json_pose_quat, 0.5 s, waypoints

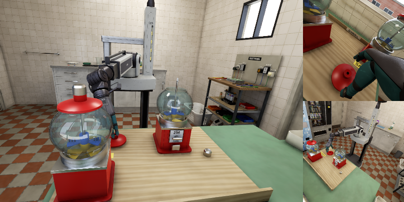R 651 -70 80, -3 18 -98, 98 19 0, 93, tips 15 -10 122, 24 104 119, 6 105 123, -8 31 78, -18 33 70. Base. Camera 1234 -17 401, -93 17 -32, 16 98 6
{"arm": {"position": [0.651, -0.070, 0.080], "rotation": [0.070, -0.633, -0.769, -0.058], "gripper": 0.093, "thumb": [0.015, -0.010, 0.122], "index": [0.024, 0.104, 0.119], "middle": [0.006, 0.105, 0.123], "ring": [-0.008, 0.031, 0.078], "little": [-0.018, 0.033, 0.070]}, "base": [0.000, 0.000, 0.000]}

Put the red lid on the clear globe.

{"arm": {"position": [0.652, -0.068, 0.074], "gripper": 0.085, "thumb": [0.015, -0.001, 0.122], "index": [0.024, 0.096, 0.122], "middle": [0.006, 0.096, 0.123], "ring": [-0.008, 0.032, 0.077]}}
